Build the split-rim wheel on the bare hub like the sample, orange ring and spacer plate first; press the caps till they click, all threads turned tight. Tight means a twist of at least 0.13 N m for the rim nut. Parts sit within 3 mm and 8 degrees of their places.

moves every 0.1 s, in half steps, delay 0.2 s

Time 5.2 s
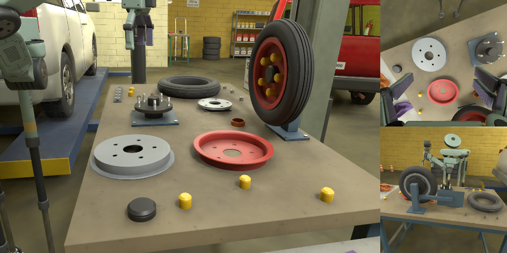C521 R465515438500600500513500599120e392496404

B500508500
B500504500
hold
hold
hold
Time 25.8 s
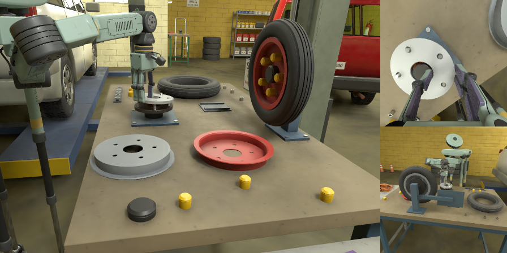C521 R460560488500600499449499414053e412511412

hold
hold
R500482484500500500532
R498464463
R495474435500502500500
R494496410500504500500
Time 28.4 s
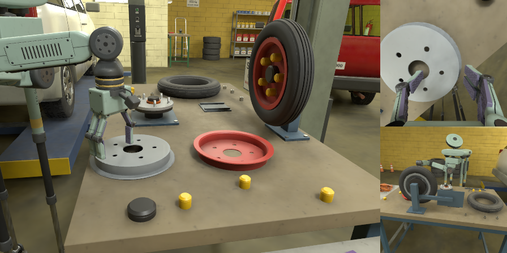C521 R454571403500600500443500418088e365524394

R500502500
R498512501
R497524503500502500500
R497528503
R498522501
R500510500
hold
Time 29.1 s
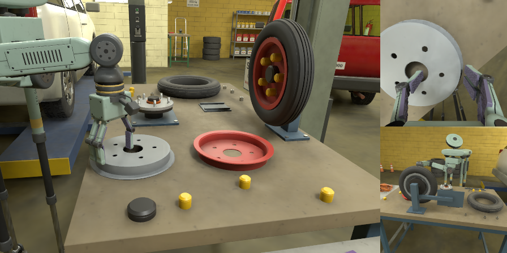C521 R454575403500600500442500418088e365525393

hold
R500500500500500500474
hold
hold
hold
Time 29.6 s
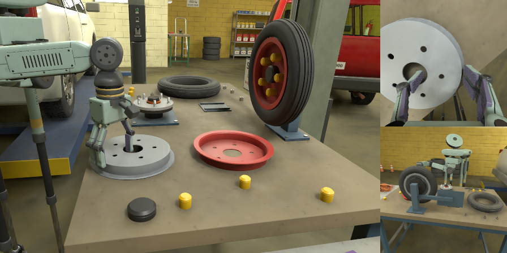C521 R454577403500600500442500418084e364526393

hold
hold
hold
hold
hold
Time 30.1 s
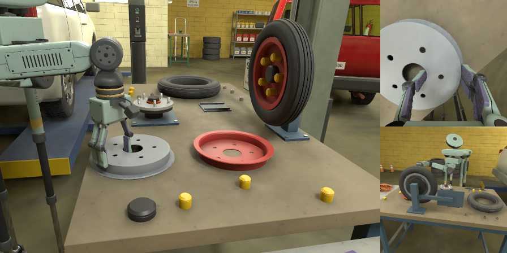C521 R454576403500600500442500419074e364526393

hold
R500484500
R500464500500500500500
R502440501499504498500
R501424504501508498500
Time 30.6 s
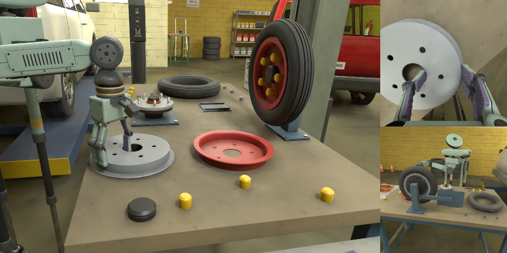C521 R454575403499600500442499418074e365525393

R500418515502508499500
R500418531502508499500
R501438556501508498500
R499460575501508498500
R499474587502508499500
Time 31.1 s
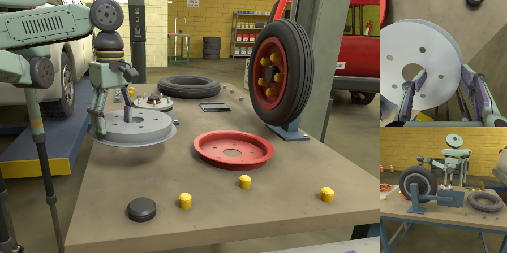C521 R454555408500600499437499423074e366515396

R500482591502508499500
R500486591502506499500
R500486591504506499500e527484509
R500484591504508499500
R500484591504508499500
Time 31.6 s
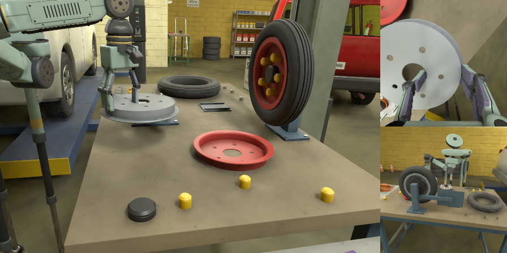C521 R454550432499600498431498427074e371507399

R500484591502508499500e542492509
R500486593501508498500e554504508
R500486591501506498500e549494514
R499484589504506499500e555494518
R500484591504508499500e563500520
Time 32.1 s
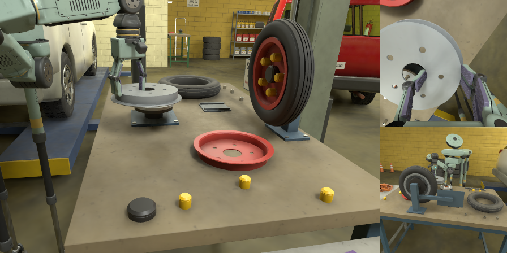C521 R454546457500600498425499433074e382503403

R502486591502508499500e563494526
R502494591502506499500e567502527
R500506585503506497500e563508526
R499536565503508497500e556528514
R498560540502508499500e546548500
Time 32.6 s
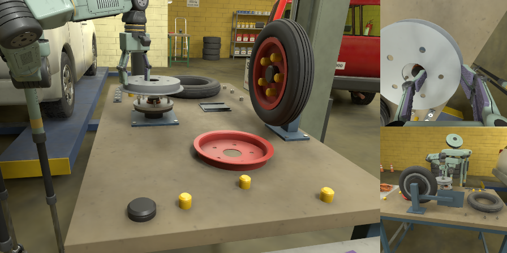C521 R454544482499600499421498439074e400501410

R499562519502506499500
R500548506
R499524498503502497500
R499508498
hold
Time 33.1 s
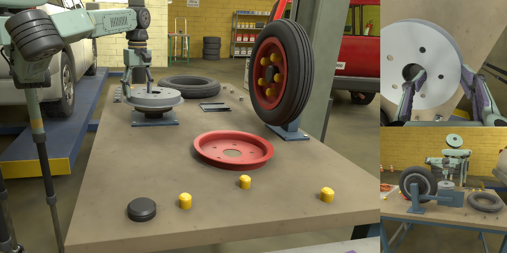C521 R453558490499600499418498443074e410508412

hold
R500500500
R500504500501498496500
R500506500
R498504501
R498502501501500498500
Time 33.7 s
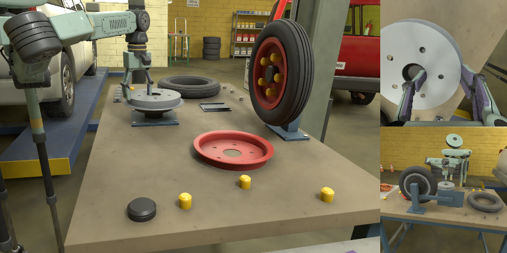C521 R454560489500600500417500444074e410509411

R500500500
hold
hold
R501500502500500500510
R500500500500500500508
hold
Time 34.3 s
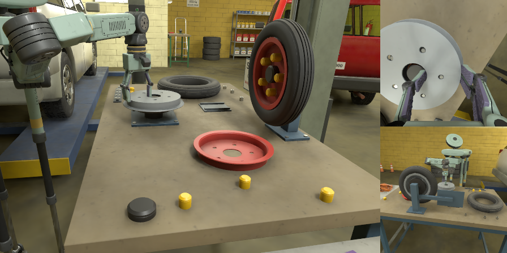C521 R454561489500600499418500443074e410510411

hold
hold
hold
R502480514500488500500
R503460534500474500500
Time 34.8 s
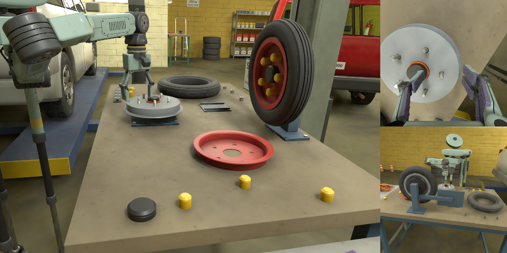C521 R454561489501600500418500443082e410510411

R505466565500458500500
R510484591500444500500e577502562
R512496605500438500500e587508576
R509500603500438500500
R509502603500438500500
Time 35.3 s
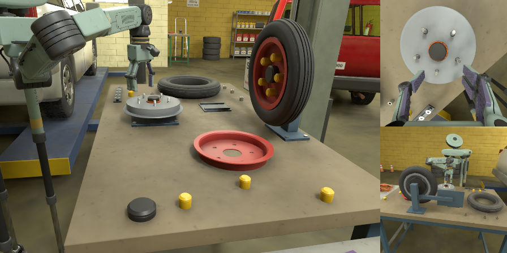C521 R455555505500600500443500418082e421508420

R510502607500438500500
R510502607502438499500
R510502605502438499500
R511502603502438499500
R511502603502438499500e539520599
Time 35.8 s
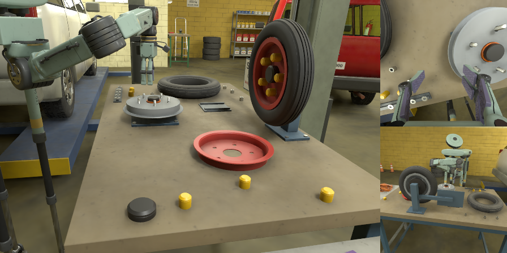C521 R458555534500600499499499400082e440510444

R510502607502436499500
R512502605502438499500
R512502605501438498500
R512502605501440498500
R512502605502438499500
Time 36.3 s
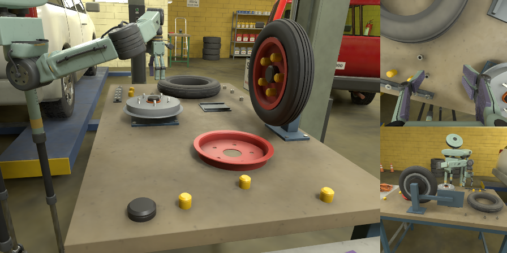C521 R461556566500600499560500420082e450514478

R512502605502438499500
R513502602501440498500
R514502604501438498500
R512506605502438499500
R512512596502442499500
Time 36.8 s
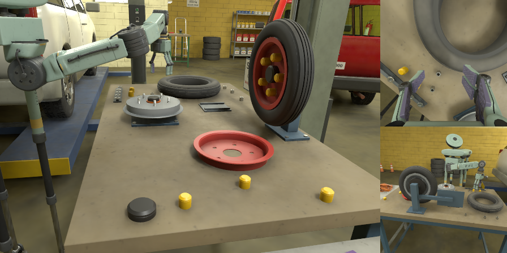C521 R463556591500600499592500461082e449516502

R511520572501462498500
R507526542501484498500
R507520517
R505510505
hold
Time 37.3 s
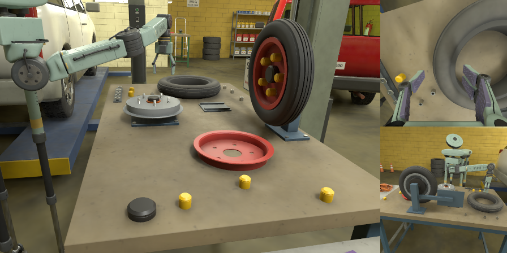C521 R465561611499600499600501497082e440520527

hold
hold
hold
R499512498502500499503
R497526497
R499536496
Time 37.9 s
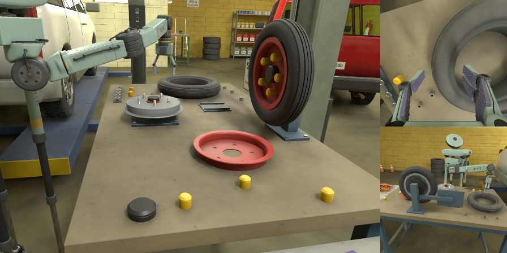C521 R465561611500600500600500496082e440520527

R500538500
R500542500
R500538500
R500524500
R500506500
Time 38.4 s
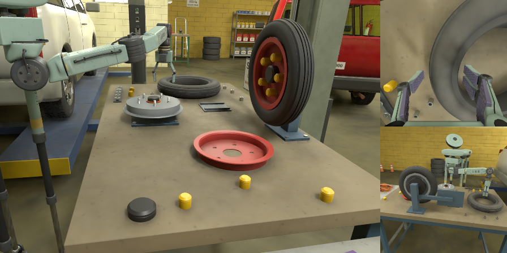C521 R465572611500600500600500496085e443525524

hold
hold
R500500500500500500469
hold
hold
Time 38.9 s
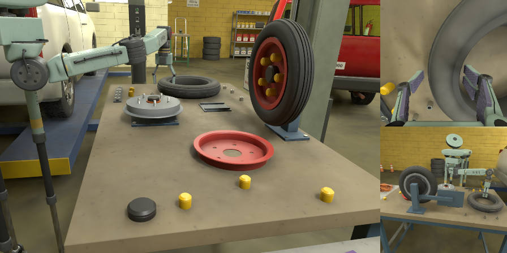C521 R465573610500600500600500496085e443526524

hold
hold
hold
hold
hold
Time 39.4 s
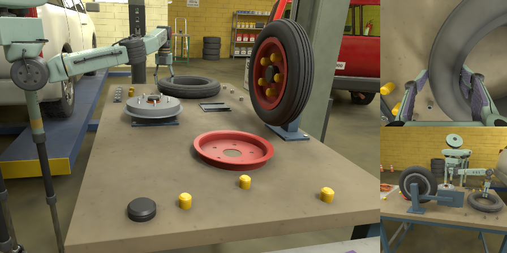C521 R465573611500600500600500496068e443526524

hold
hold
R502482499500500500500
R502462499500502500500
R501438502499506498500
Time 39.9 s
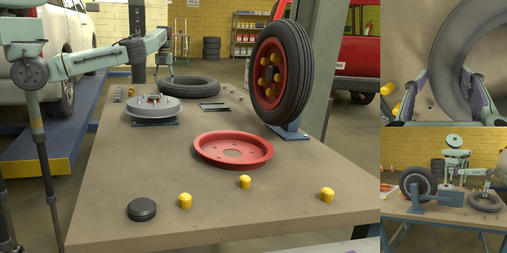C521 R465573610500600500600500495067e443526524

R500422500500510494500
R496408486500514485500
R491400467500514484500
R484420442500514485500
R479452421499512488500
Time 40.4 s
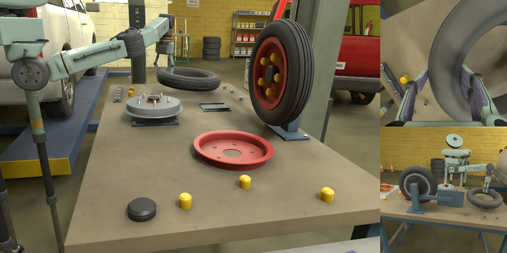C521 R464554607496600501599504485067e441517523

R478476411497512490500e532488404
R477482409495512491500e526496404
R475484409495510491500e517488410
R473484408495510491500e509480411
R474484405495512489500
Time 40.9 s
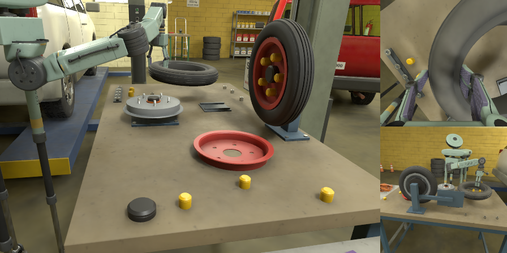C521 R459548587497600502596503472067e448515503

R475482407495512489500
R475482407495510489500
R475484407495510489500
R475484407493512489500
R473484408493512489500
